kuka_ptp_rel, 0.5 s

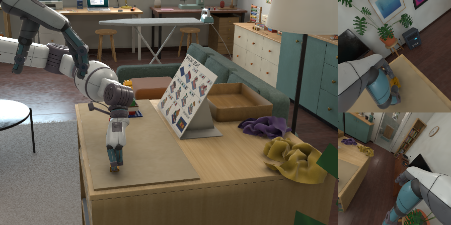R joints 107 66 -47 113 -102 101 -141, 632 -366 486, -1 0 -100, 100 0 -1, 119, tips 21 -14 152, 30 130 154, 6 130 155. L joints 91 41 -82 94 95 -54 -36, 710 58 25, 0 1 -100, -16 99 1, 13, tips 24 -34 133, 26 -80 135, 9 -54 84. Torso joints 492. Base. Camera 909 -1314 736, -1 94 -35, 100 2 2

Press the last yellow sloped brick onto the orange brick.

R: PTP_REL {A1 -0.12, A2 0.01, A3 -0.05, A4 0.04, A5 -0.04, A6 -0.07, A7 0.03}
L: PTP_REL {A1 4.54, A2 10.84, A3 2.33, A4 7.94, A5 -1.20, A6 -1.37, A7 12.67}
L: GRIP(0.0)
L: SET_middle({middle_x 0.0, middle_y -0.5, middle_z -2.5})
